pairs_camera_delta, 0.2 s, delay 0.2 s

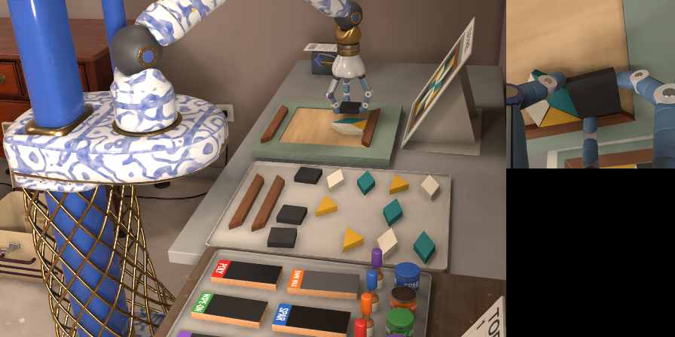R 262 -173 1877, 7 89 46, 87 -28 40, 62, tips 0 -39 146, 34 20 147, -33 19 147. Base. Camera 1594, -7 -88 -46

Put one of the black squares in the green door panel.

position x=+1 y=+6 z=+1 rotation rx=+0.2 ry=+0.0 rz=-0.2 grip=-15 thumb thumb_x=+0 thumb_y=+2 thumb_z=+0 index index_x=-3 index_y=-3 index_z=-1 middle middle_x=+4 middle_y=-2 middle_z=-1 | base forward=+0 left=+0 turn_left=+0.0
